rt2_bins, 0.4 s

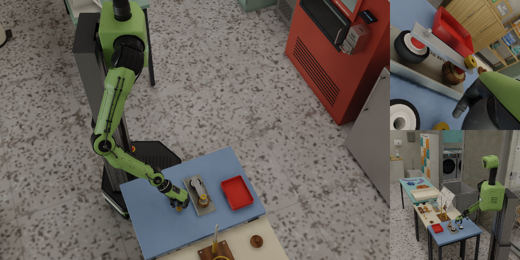R 253 -489 37, -3 -28 -96, 100 -9 0, 23, tips 15 20 124, 15 73 126, 7 43 74, -10 40 66. Base. Camera 302 -1341 1882, 1 57 -82, 100 -2 0

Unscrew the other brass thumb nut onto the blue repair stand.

0 176 140 172 128 126 93 193 128 128 128 128 128 128 128 128 128 128 128 128 128 128 128
